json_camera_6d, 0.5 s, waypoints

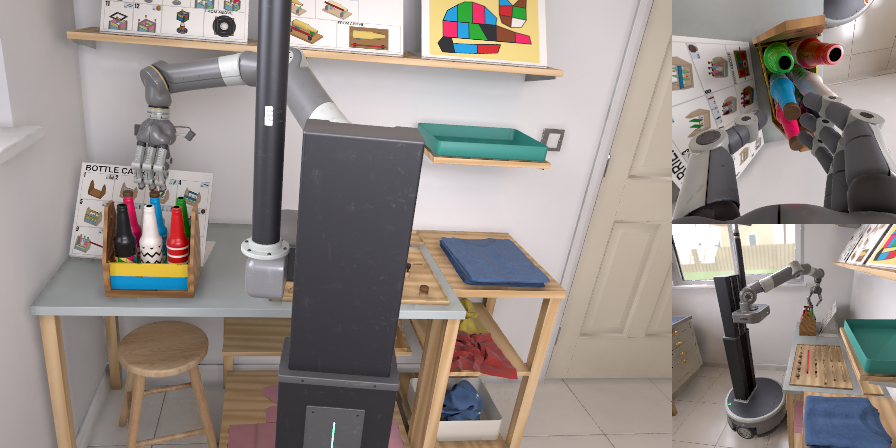R -507 -123 1527, -11 96 25, -8 24 -97, 44, tips 0 -35 176, 30 33 178, 0 32 178, -30 33 178. Base. Camera 814, 9 -92 -38
{"arm": {"position": [-0.507, -0.123, 1.527], "rotation": [0.991, 0.124, -0.048, -0.077, 0.245, -0.966], "gripper": 0.044, "thumb": [0.000, -0.035, 0.176], "index": [0.030, 0.033, 0.178], "middle": [0.000, 0.032, 0.178], "ring": [-0.030, 0.033, 0.178]}, "base": [0.000, 0.000, 0.000]}

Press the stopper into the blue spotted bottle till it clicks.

{"arm": {"position": [-0.507, -0.108, 1.552], "rotation": [0.991, 0.122, -0.059, -0.085, 0.222, -0.971], "gripper": 0.044, "thumb": [0.000, -0.035, 0.176], "index": [0.030, 0.033, 0.178], "middle": [0.000, 0.033, 0.178], "ring": [-0.030, 0.033, 0.178]}, "base": [0.000, 0.000, 0.000]}
